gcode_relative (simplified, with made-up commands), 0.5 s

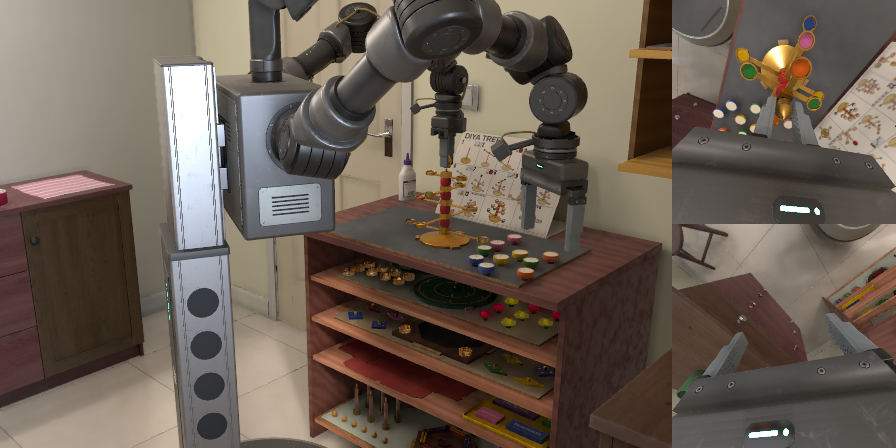R 382 -495 271, 0 0 -100, 0 100 0, 110. L 565 241 225, 0 0 -100, 74 67 0, 23. Base. Camera -263 -1435 619, 29 91 -29, 95 -30 -2

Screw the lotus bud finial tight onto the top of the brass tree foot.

T2 G91 G1 X-0.4 Y0.7 Z-9.8 A0.0 B0.0 C-8.6 S19.1
